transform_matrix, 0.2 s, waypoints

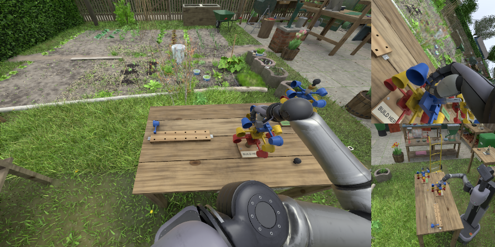R 249 -496 230, 0 -10 -99, 89 -45 4, 2, tips 12 34 103, 19 48 104, 5 48 104, -8 36 47. Base. Head -33 50. Camera 114 -45 647, 54 -35 -77, -54 -84 0
matrix: 0.455 0.890 -0.005 0.249 0.885 -0.453 -0.105 -0.496 -0.095 0.044 -0.995 0.230; gripper: 0.002; thumb: 0.012 0.034 0.103; index: 0.019 0.048 0.104; middle: 0.005 0.048 0.104; ring: -0.008 0.036 0.047
base: 0.000 0.000 0.000
head: -0.576 0.871

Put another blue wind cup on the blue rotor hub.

matrix: 0.454 0.891 -0.007 0.250 0.885 -0.452 -0.111 -0.496 -0.102 0.044 -0.994 0.229; gripper: 0.000; thumb: 0.012 0.044 0.099; index: 0.019 0.045 0.103; middle: 0.005 0.044 0.102
head: -0.573 0.871
